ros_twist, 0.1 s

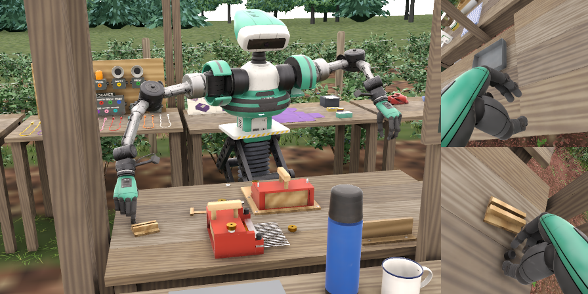R 454 -675 859, 0 0 -100, 98 -22 0, 13, tips 15 27 124, 15 67 125, 7 43 74, -10 40 66, -21 39 60. L 432 378 1008, 0 2 -100, -100 -8 0, 32, tips 15 -23 124, 24 -70 126, 6 -70 125, -10 -40 66, -21 -39 59. Base. Camera 1879 -911 1505, -90 35 -28, 37 93 -3

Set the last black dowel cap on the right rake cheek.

right_twist: {linear: {x: 0.000, y: 0.000, z: 0.000}, angular: {x: 0.00, y: 0.00, z: 0.00}}
right_gripper: {position: 0.007}
right_thumb: {thumb_x: 0.000, thumb_y: 0.011, thumb_z: 0.000}
right_index: {index_x: 0.000, index_y: 0.000, index_z: 0.000}
right_middle: {middle_x: 0.000, middle_y: 0.000, middle_z: 0.000}
right_ring: {ring_x: 0.000, ring_y: 0.000, ring_z: 0.000}
right_little: {little_x: 0.000, little_y: 0.000, little_z: 0.000}
left_twist: {linear: {x: 0.000, y: 0.000, z: 0.000}, angular: {x: 0.00, y: 0.00, z: 0.00}}
left_gripper: {position: 0.032}
left_thumb: {thumb_x: 0.000, thumb_y: 0.000, thumb_z: 0.000}
left_index: {index_x: 0.000, index_y: 0.000, index_z: 0.000}
left_middle: {middle_x: 0.000, middle_y: 0.000, middle_z: 0.000}
left_ring: {ring_x: 0.000, ring_y: 0.000, ring_z: 0.000}
left_little: {little_x: 0.000, little_y: 0.000, little_z: 0.000}
cmd_vel: {linear: {x: 0.000, y: 0.000}, angular: {z: 0.00}}
